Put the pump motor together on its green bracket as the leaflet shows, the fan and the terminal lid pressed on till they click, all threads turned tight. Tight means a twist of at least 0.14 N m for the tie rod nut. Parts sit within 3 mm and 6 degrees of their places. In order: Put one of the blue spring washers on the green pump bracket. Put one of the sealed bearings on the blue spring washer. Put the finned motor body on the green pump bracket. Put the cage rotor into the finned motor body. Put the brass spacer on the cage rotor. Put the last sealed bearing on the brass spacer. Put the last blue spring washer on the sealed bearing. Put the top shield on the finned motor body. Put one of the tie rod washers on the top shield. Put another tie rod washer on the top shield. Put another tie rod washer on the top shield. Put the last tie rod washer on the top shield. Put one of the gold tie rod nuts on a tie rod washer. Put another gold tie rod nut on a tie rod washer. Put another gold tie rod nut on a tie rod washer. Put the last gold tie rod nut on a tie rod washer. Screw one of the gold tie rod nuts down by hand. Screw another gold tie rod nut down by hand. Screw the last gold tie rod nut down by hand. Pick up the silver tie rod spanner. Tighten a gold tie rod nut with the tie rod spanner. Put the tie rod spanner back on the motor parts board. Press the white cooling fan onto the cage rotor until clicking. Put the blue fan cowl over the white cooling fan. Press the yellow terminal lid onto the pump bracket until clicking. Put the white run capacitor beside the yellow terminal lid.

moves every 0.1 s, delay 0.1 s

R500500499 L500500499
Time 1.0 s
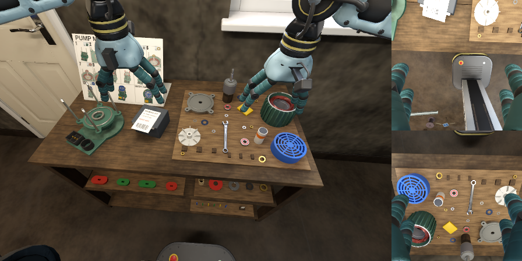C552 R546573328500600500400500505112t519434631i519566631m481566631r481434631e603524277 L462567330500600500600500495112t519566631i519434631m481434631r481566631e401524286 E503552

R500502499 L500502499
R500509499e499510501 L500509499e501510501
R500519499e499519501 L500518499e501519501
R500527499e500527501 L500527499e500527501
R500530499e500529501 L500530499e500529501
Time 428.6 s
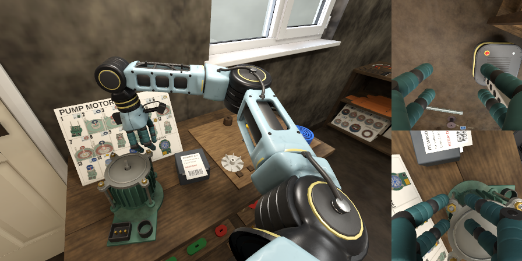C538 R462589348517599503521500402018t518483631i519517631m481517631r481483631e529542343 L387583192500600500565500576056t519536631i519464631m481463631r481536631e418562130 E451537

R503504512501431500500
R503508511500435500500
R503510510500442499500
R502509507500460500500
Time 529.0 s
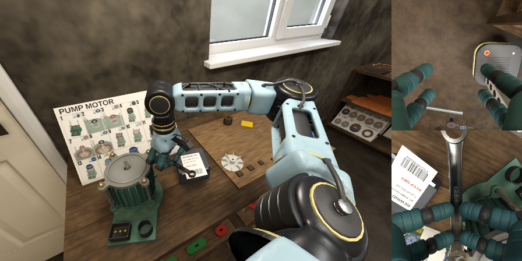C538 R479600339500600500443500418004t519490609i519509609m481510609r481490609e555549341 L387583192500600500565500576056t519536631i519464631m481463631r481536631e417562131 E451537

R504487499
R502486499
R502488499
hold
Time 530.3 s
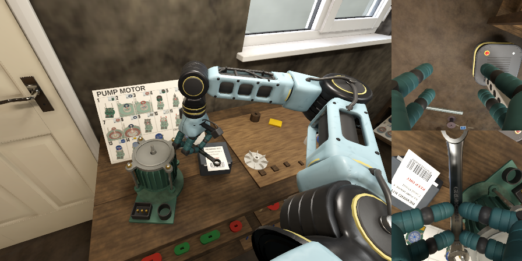C540 R498595341500600500430500429004t519490609i519509609m481510609r481490609e574547330 L383582211500600500576500565056t519536631i519464631m481463631r481536631e403561146 E460540

E614530
E590524
E554515
hold
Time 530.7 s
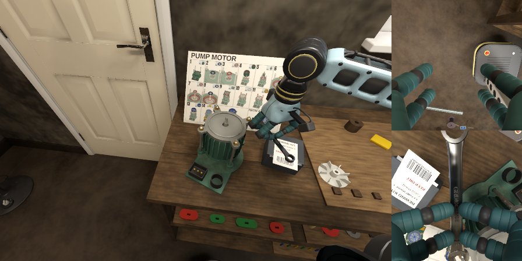C548 R555592328500600500404500473004t519490609i519509609m481510609r481490609e615544281 L390579273500600500598500518056t519536631i519464631m481463631r481536631e375558207 E490548

hold
hold
hold
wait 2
R500495499
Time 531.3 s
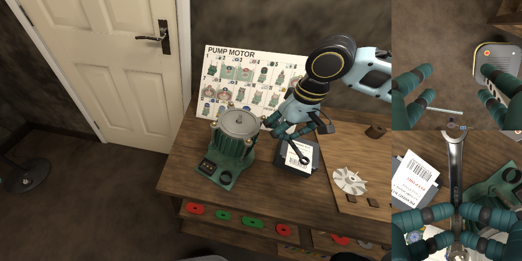C549 R560591325500600500402500478004t519490609i519509609m481510609r481490609e617544275 L393579280500600500599500513056t519536631i519464631m481463631r481536631e374558214 E493549

R499491499
R494487499500503500500
R487485498500506500500
R474486498500511500500
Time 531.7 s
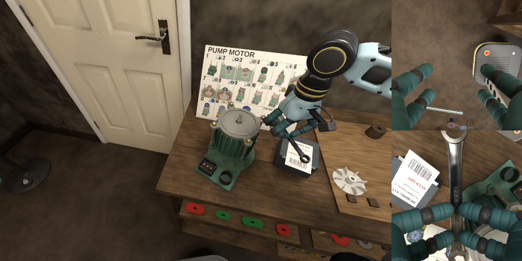C549 R559589325500600500402500480004t519490609i519509609m481510609r481490609e617543275 L393579280500600500599500513056t519536631i519464631m481463631r481536631e373558214 E493549

R462488497500516500500
R449491496500522500500
R440494494500526501500e466481536
R434497494500529501500e461479537
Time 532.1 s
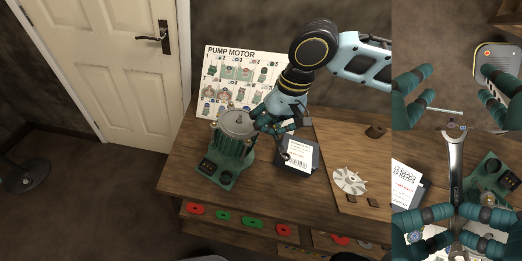C549 R547585325501600500400501498004t519490609i519509609m481510609r481490609e612540282 L393579280500600500599500513056t519536631i519464631m481463631r481536631e373558214 E493549

R431500493500530501500
R431504493500530501500
R431509493500530501500
R434512494501529501500
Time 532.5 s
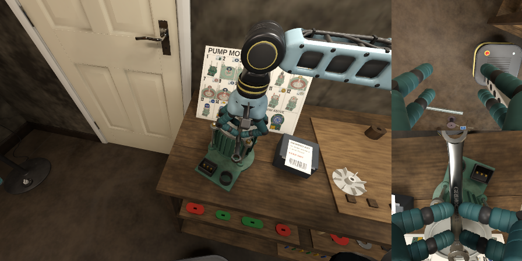C549 R525586323501600500405501530004t519490609i519509609m481510609r481490609e598534294 L393579280500600500599500513056t519536631i519464631m481463631r481536631e374558213 E493549

R439513494501527501500e448493524
R448512494501523501500e455495518
R458511495501518502500e463497513
R473510497500512502500
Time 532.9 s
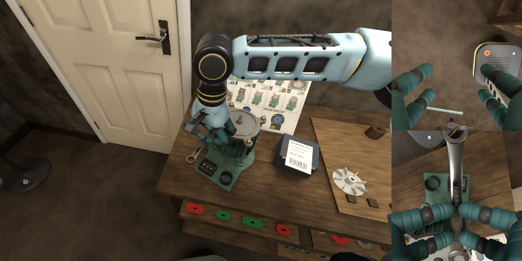C549 R507590321502600500417502556004t519490609i519509609m481510609r481490609e582531303 L393579279500600500599500513056t519536631i519464631m481463631r481536631e374558213 E493549

R487510499
R496511500
R500511500
R502510500
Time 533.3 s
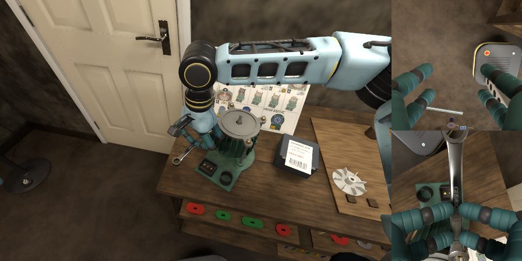C549 R501594321500600499422501562004t519490609i519509609m481510609r481490609e576532305 L393579279500600500599500513056t519536631i519464631m481463631r481536631e374558213 E493549

R502508500
hold
hold
hold
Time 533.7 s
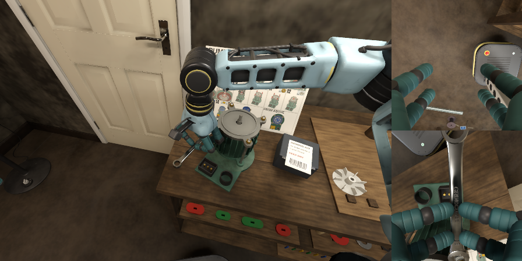C549 R501596321500600499422500562004t519490609i519509609m481510609r481490609e576533305 L393579279500600500599500513056t519536631i519464631m481463631r481536631e374558213 E493549

R501500499
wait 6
R499501501501503500500
R497501503501505500500
R498501504501505500500
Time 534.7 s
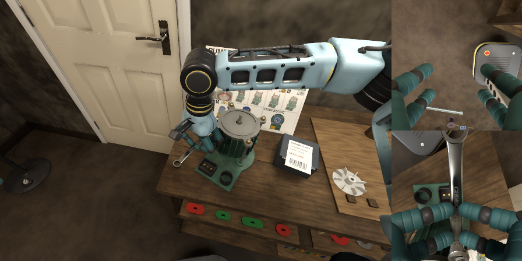C549 R501597321500600500422500562004t519490609i519509609m481510609r481490609e576534305 L393579279500600500599500513056t519536631i519464631m481463631r481536631e374558213 E493549

R501500504
R503500504
R505500503
R505500503
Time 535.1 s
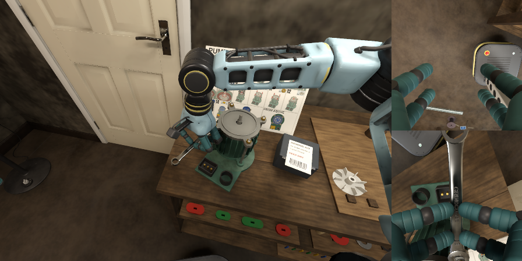C549 R501597323500600500425500566004t519490609i519509609m481510609r481490609e575534306 L393579279500600500599500513056t519536631i519464631m481463631r481536631e374558213 E493549

R504499502
R502499502
R500499502500501500500
R499499503500503500500
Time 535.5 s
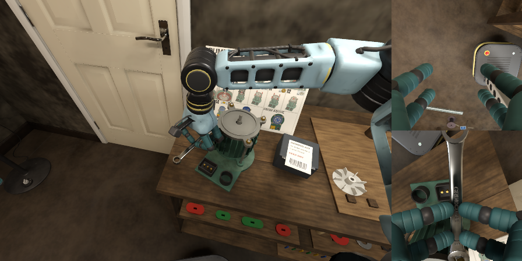C549 R502597324500600500425500566004t519490609i519509609m481510609r481490609e576534306 L393579279500600500599500513056t519536631i519464631m481463631r481536631e374558213 E493549

R497499504500507500500t500507496i499491494r499512491
R495499506500510500500
R494500507500513500500
R494499507500514500500
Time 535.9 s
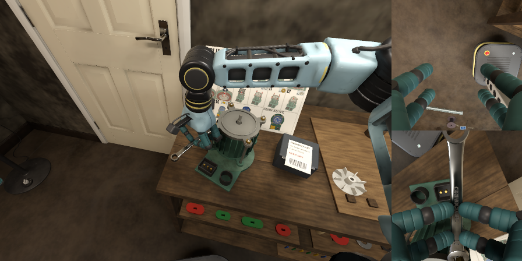C549 R501597325500600500429500571004t519490609i519510609m481510609r481489609e574534306 L393579280500600500599500513056t519536631i519464631m481463631r481536631e374558213 E493549

R494499508501515500500e491497501
R495499508501515500500e491497501
R496499509501515501500e492497501
R497499508500513501500
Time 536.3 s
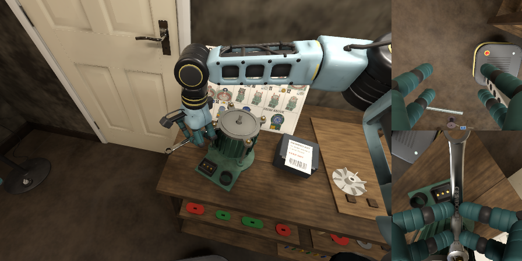C549 R499597328501600500442500582003t519490609i519510609m481510609r481489609e572533307 L393579280500600500599500513056t519536631i519464631m481463631r481536631e374558213 E493549

R499499507500511500500
R501500506500507500500
R503500504500504500500
hold
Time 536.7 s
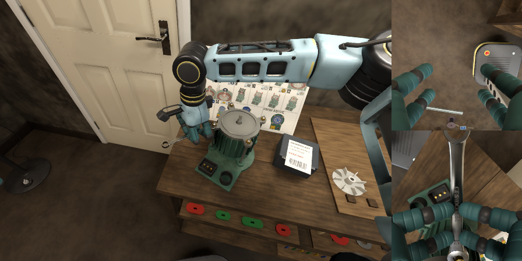C549 R498597330500600500454500589003t519490609i519510609m481510609r481489609e570533307 L393579280500600500599500513056t519536631i519464631m481463631r481536631e374558213 E493549

hold
hold
R503500501
R505500502
R506500503500501500500
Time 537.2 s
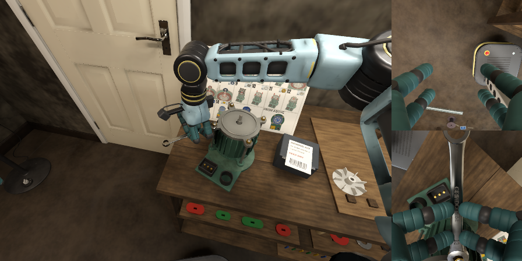C549 R498597331500600500456500590003t519490609i519510609m481510609r481489609e571533307 L393579280500600500599500513056t519536631i519464631m481463631r481536631e374558213 E493549

R505500504500502500500
R503500505500505500500
R501499505501509500500
R500499508501514500500
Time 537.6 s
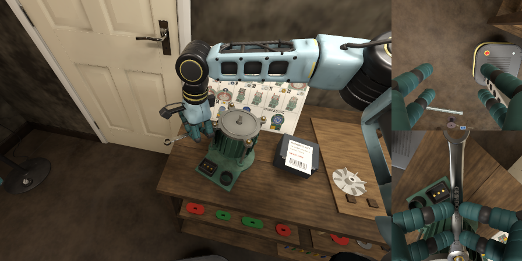C549 R499597332500600500457500590003t519490609i519510609m481510609r481489609e571534307 L393579280500600500599500513056t519536631i519464631m481463631r481536631e374558214 E493549

R499499510500519500500
R498499512500522501500
R499500513500523501500
R500500514501524500500e491498501
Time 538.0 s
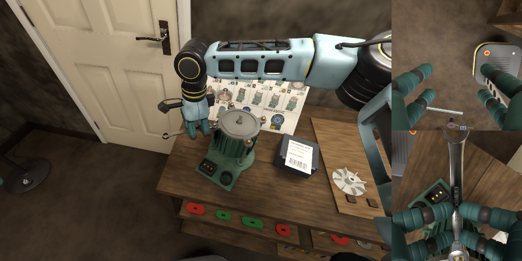C549 R499597335500600500474500597003t519490609i519510609m481510609r481490609e570534307 L393579280500600500599500513056t519536631i519464631m481463631r481536631e374558214 E493549

R501500514501524500500e490497501
R502500515501525500500
R502499514500524501500t500507494i499491492m499489491
R503499513500522501500
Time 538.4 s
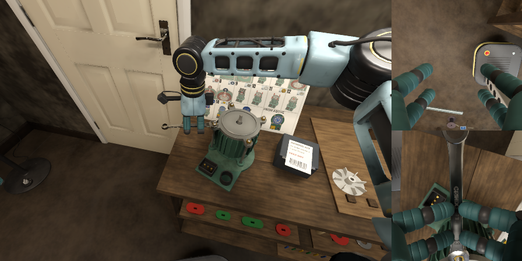C549 R498597339501600500499500600003t519490609i519510609m481510609r481490609e567533308 L393579280500600500599500513056t519536631i519464631m481463631r481536631e374558214 E493549

R503500511500518500500
R503500508501512500500
R503500505501507500500
hold
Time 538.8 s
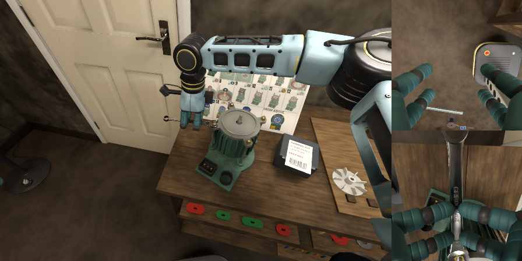C549 R498597342500600500520500598004t519490609i519509609m481510609r481490609e566534308 L393579280500600500599500513056t519536631i519464631m481463631r481536631e374558214 E493549

hold
hold
R502500499500496500500
R502500496500492500500
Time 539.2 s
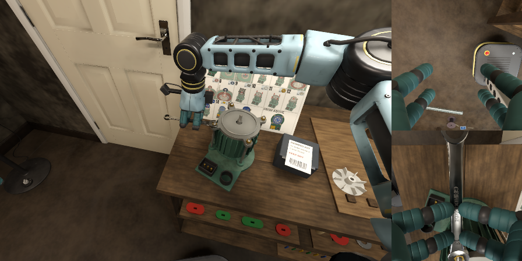C549 R498597343501600501522499598004t519490609i519509609m481510609r481490609e566534308 L393579280500600500599500513056t519536631i519464631m481463631r481536631e374558214 E493549

R502500496500492501500
R501500497
R500499498
R497499499500498500500
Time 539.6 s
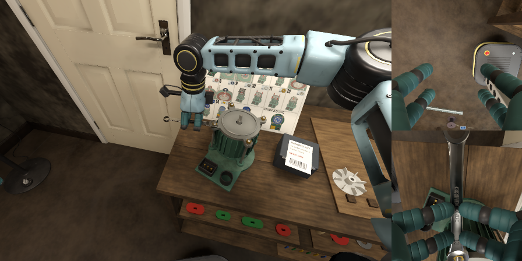C549 R498597342500600501515499599004t519490609i519510609m481510609r481489609e566534308 L393579280500600500599500513056t519536631i519464631m481463631r481536631e374558214 E493549

R494499499
R492499498
R491499498
R490499498
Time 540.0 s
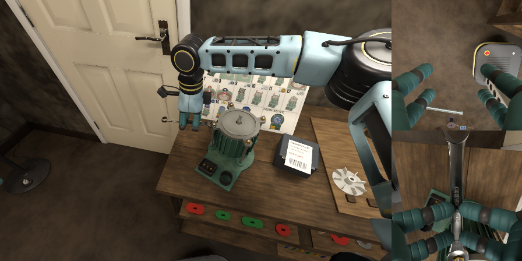C549 R496597341500600500514500599004t519490609i519510609m481510609r481490609e565534308 L393579280500600500599500513056t519536631i519464631m481463631r481536631e374558213 E493549

R491499499
R492497499
R494494498
R496491498
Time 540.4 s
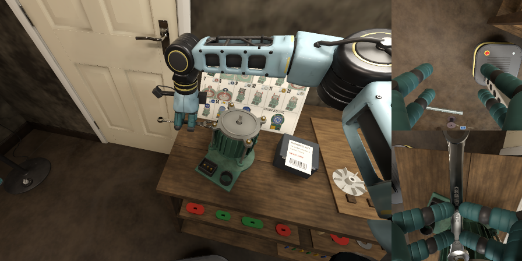C549 R493597341500600500514500599004t519490609i519510609m481510609r481490609e562534308 L393579279500600500599500513056t519536631i519464631m481463631r481536631e374558213 E493549

R499487498e496492498
R500486499
R501488499
R501493499
